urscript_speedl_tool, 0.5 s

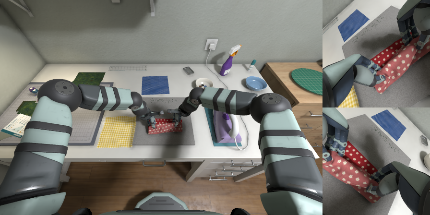R 77 650 396, -20 90 -38, -5 38 92, 15, tips 11 17 105, 18 45 106, 2 45 107, -11 39 103. L -41 649 379, 25 90 -36, 5 -39 -92, 6, tips 14 -25 105, 18 -52 108, 4 -36 104, -11 -38 102. Base. Head 0 52. Camera 814, 0 79 61, 100 0 0

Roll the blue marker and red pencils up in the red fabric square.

speedl(in_tool([-0.004, 0.018, 0.013, -0.24, 0.01, -0.04]), a=5) # right
rq_move(254) # right
set_thumb([0.000, 0.000, 0.000]) # right
set_index([0.000, 0.000, 0.000]) # right
set_middle([0.000, 0.000, 0.000]) # right
set_ring([0.000, 0.000, 0.000]) # right
speedl(in_tool([-0.002, -0.021, 0.014, 0.24, 0.00, 0.07]), a=5) # left
rq_move(254) # left
set_thumb([0.000, 0.000, 0.000]) # left
set_index([0.000, 0.000, 0.000]) # left
set_middle([0.000, 0.000, 0.000]) # left
set_ring([0.000, 0.000, 0.000]) # left
set_base([0.000, 0.000, 0.000])
set_head([0.00, 0.00])
